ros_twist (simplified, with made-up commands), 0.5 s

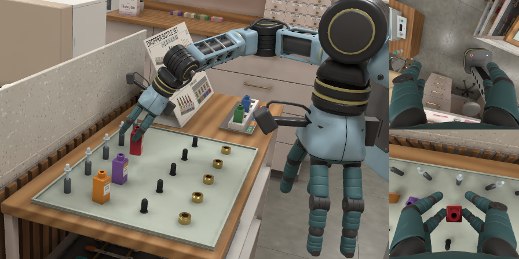R 601 -274 966, 49 -8 -87, -17 -99 0, 38, tips 19 -27 131, 19 27 131, -19 21 131, -19 -21 131. L 358 404 1162, 0 0 -100, 0 -100 0, 112, tips 19 66 131, 19 -66 131, -19 -66 131, -19 66 131. Base. Camera 564 903 1459, -10 -92 -38, -99 6 10

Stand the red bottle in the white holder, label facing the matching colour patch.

right_twist: {linear: {x: -0.010, y: -0.016, z: 0.005}, angular: {x: 0.00, y: 0.00, z: -0.01}}
right_gripper: {position: 0.038}
right_thumb: {thumb_x: 0.000, thumb_y: 0.000, thumb_z: 0.000}
right_index: {index_x: 0.000, index_y: 0.000, index_z: 0.000}
right_middle: {middle_x: 0.000, middle_y: 0.000, middle_z: 0.000}
right_ring: {ring_x: 0.000, ring_y: 0.000, ring_z: 0.000}
left_twist: {linear: {x: 0.000, y: 0.000, z: 0.000}, angular: {x: 0.00, y: 0.00, z: 0.00}}
left_gripper: {position: 0.112}
left_thumb: {thumb_x: 0.000, thumb_y: 0.000, thumb_z: 0.000}
left_index: {index_x: 0.000, index_y: 0.000, index_z: 0.000}
left_middle: {middle_x: 0.000, middle_y: 0.000, middle_z: 0.000}
left_ring: {ring_x: 0.000, ring_y: 0.000, ring_z: 0.000}
cmd_vel: {linear: {x: 0.000, y: 0.000}, angular: {z: 0.000}}
